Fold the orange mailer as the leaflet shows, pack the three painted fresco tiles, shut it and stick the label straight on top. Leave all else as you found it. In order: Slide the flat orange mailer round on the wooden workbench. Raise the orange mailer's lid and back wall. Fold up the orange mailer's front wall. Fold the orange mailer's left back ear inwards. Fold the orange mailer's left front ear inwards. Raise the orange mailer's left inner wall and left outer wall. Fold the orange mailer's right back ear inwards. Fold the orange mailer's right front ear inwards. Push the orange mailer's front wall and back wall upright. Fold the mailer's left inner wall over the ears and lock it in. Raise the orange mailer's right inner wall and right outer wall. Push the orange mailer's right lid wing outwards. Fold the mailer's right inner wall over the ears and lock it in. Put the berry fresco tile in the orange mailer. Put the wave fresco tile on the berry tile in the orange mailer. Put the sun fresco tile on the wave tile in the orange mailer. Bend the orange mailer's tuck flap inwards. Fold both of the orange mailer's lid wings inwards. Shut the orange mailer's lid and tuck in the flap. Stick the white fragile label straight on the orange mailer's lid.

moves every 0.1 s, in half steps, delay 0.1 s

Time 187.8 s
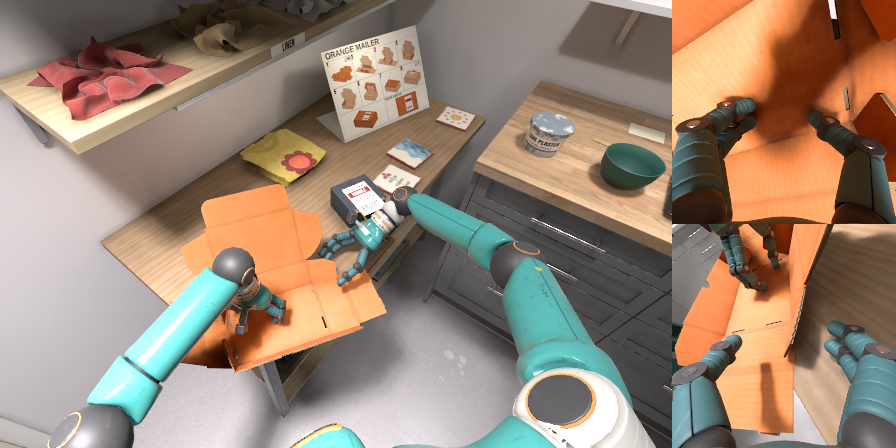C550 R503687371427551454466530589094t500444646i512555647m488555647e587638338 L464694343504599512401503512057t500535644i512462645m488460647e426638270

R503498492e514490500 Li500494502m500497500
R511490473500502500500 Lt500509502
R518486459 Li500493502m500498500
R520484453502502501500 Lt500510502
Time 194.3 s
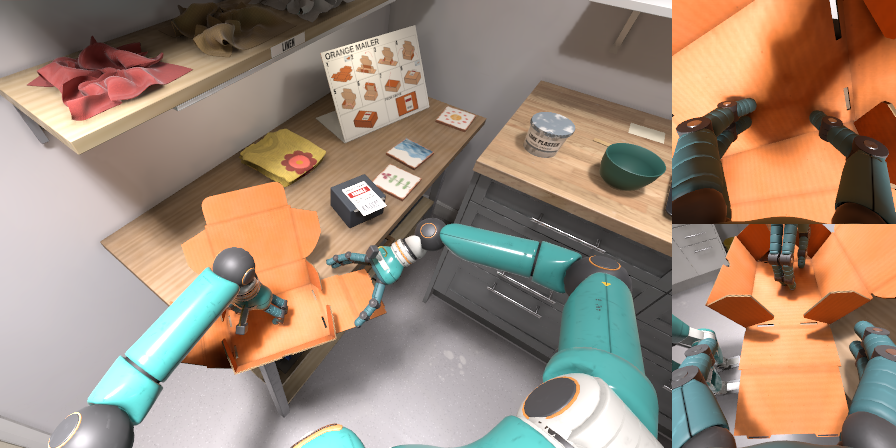C550 R510685352420553472467500594126t500412637i512587639m488587639e615633326 L464694343504599512401503513062t500537644i512462645m488455647e426639270

Rt500493494
hold
hold
R478516504499494502500e475514512
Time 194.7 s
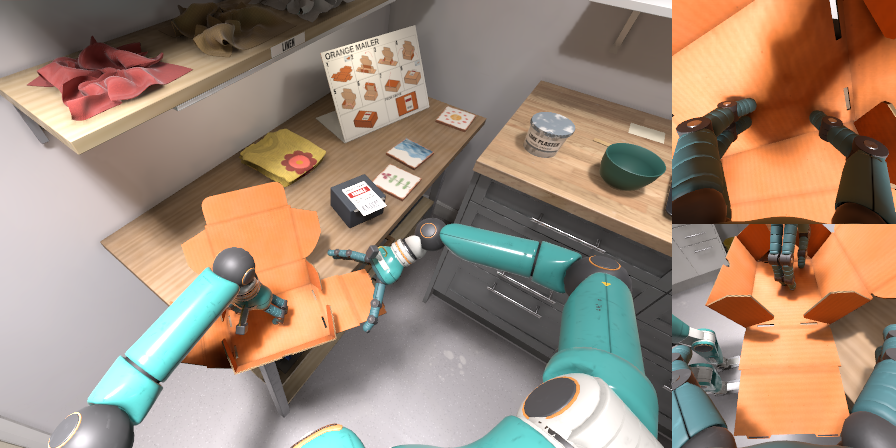C550 R510685352420553472467500594126t500398626i512602629m488602629e615633326 L464694343504599512401503513062t500537644i512462645m488455647e426639270

R458528505498486503500
R446532505495484504500
R447530500496486502500
R447522493499490502500
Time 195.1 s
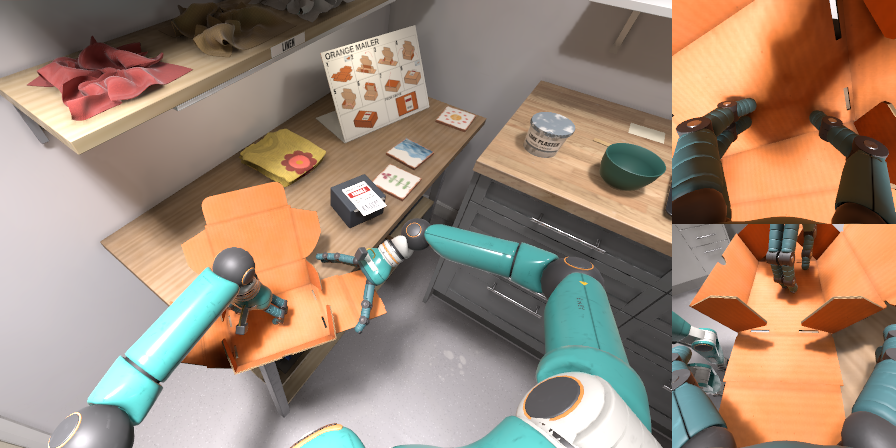C550 R504688352421552466460500592126t500398625i512602629m488602629e606639329 L464694343504599512401503513062t500537644i512462645m488455647e426638270

R450516488500492500500
R470508480
R492504476500500500500
R491502477500514500500i500498502
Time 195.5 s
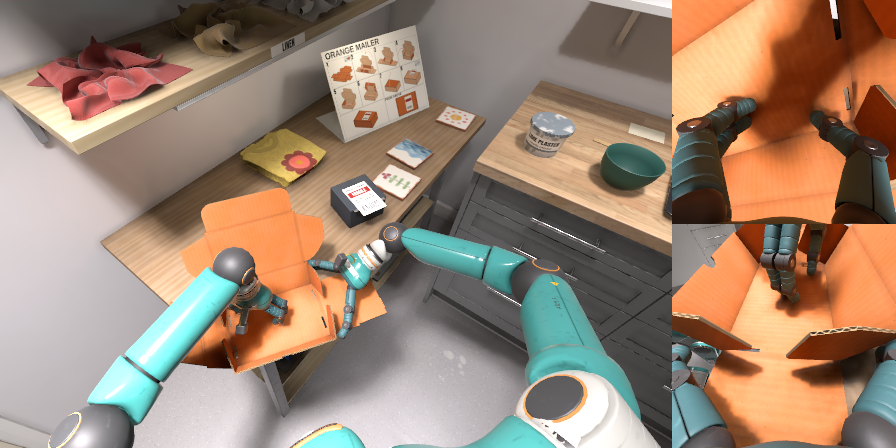C550 R493692349424550459454501589126t500398625i512604627m488602629e597644331 L464694343504599512401503513062t500537644i512462645m488455647e426638270

R480502484500526500500t500504504m500496503
R483498493499520502500t500512510i500498502m500487508
R494492501t500503503
R499486504499500504500t500497498m500489507
